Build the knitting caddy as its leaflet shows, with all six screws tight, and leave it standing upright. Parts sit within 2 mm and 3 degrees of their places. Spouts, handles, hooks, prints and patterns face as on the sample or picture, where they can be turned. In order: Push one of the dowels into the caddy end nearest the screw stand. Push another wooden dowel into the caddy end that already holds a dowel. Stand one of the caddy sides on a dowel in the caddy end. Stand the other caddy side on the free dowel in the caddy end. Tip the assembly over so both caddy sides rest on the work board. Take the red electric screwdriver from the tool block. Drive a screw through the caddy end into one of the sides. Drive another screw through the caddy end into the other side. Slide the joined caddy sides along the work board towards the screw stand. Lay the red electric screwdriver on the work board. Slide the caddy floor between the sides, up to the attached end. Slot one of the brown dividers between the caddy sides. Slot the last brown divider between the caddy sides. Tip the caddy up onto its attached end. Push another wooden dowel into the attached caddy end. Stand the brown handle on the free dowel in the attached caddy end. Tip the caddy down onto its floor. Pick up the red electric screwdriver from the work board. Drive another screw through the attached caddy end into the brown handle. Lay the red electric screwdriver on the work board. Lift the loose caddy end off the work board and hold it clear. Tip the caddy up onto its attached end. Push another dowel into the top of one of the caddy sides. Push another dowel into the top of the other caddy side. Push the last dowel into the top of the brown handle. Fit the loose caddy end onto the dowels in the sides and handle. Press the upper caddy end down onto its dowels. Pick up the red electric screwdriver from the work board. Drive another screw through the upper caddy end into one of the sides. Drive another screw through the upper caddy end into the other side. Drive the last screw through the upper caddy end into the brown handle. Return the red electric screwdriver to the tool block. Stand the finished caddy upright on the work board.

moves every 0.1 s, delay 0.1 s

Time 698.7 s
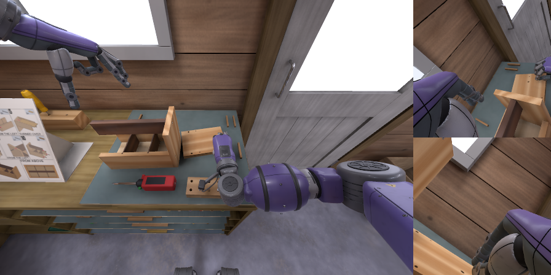C549 R510612338497569572494428569000t515542624i521551625m504549624r488556622e586576280 L441545322500600500442500419096t515512623i524398626m506394625r490459566e380533257 E501549

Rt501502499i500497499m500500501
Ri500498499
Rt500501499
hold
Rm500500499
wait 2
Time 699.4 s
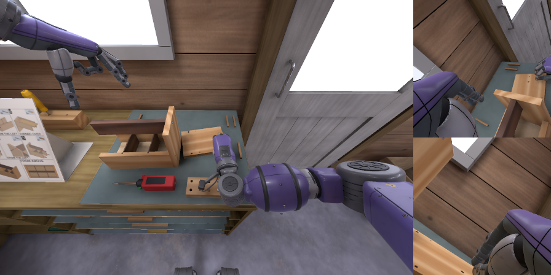C549 R510612338497569572494428569000t515541624i521551625m504549624r488551622e586576280 L441545322500600500442500419096t515512623i524398626m506394625r490459566e380533257 E501549

hold
hold
Rt501504500i499497499
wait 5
Rt500502499i500497499
hold
hold
R500499500
R500493499t500494502i500507502m499509503r499510502
R500487498t500463503i502537502m499541503r497542502
R500482499497500500500t501436492i501565491m499570491r497566491
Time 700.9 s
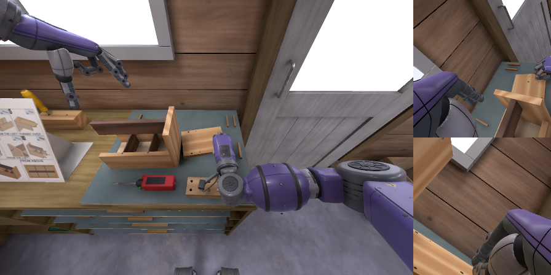C549 R510610338497569572494428569001t514538625i521555627m504554626r487556623e587575280 L441545322500600500442500419096t515512623i524398626m506394625r490459566e380533257 E501549

R500480501494499499500t500433481i499567481m501569480r500566481
R499485506490498499500t499455479i498542481m501543480r503541481e505483509
R498494510486498499500i498518488e503482510
R498500513484498498500t500493494i500507494r501506495e501483510
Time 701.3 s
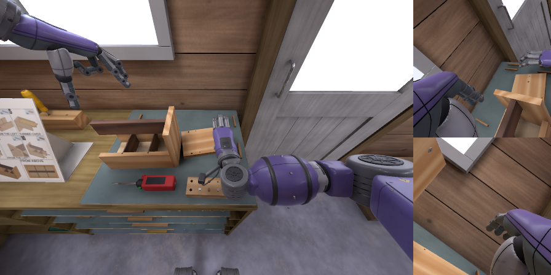C549 R510604339496576564492436576096t514468610i521625611m504628610r487627607e589569283 L441545322500600500442500419096t515512623i524398626m506394625r490459566e380533257 E501549

R499504514483497498500i500504497e500483509
R498505514483497499500
R498504516482498499500
R498505515482497498500
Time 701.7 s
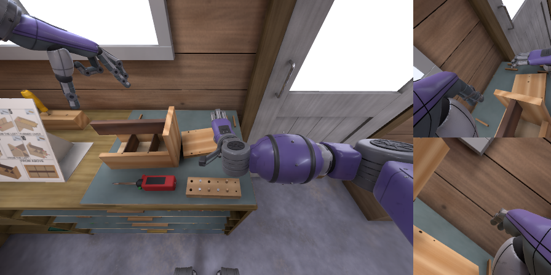C549 R509606344497590543487457589096t515464606i521630607m504630608r487631604e588562287 L441545322500600500442500419096t515512623i524398626m506394625r490459566e380533257 E501549

R499506515483497498500
R498506515483498499500
R498508514484498499500
R498512512487498499500e490491509
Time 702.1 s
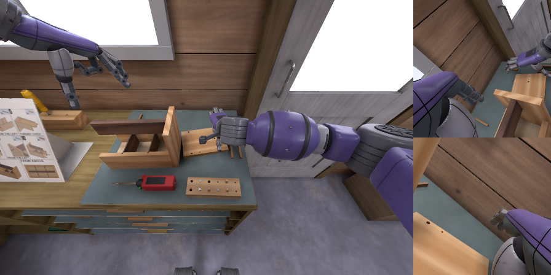C549 R508609350498598518483482597096t515464606i521630607m504630608r487631604e584557292 L441545322500600500442500419096t515512623i524398626m506394625r490459566e380533257 E501549

R499517508490498499500
R500518505494499500500
R500516501
R500509500
